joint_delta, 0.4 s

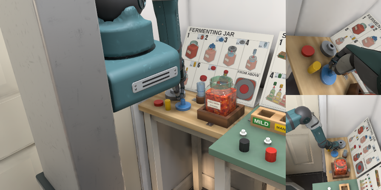R joints -35 78 89 -27 0, 523 348 43, 4 3 -100, 81 58 5, 0, tips 15 44 121, 20 52 124, 4 52 122. Torso joints 827. Base. Camera -281 -546 635, 52 74 -43, 79 -61 -10

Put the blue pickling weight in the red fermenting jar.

R506468535497499534t500479503i501519502m500518503 B500500500
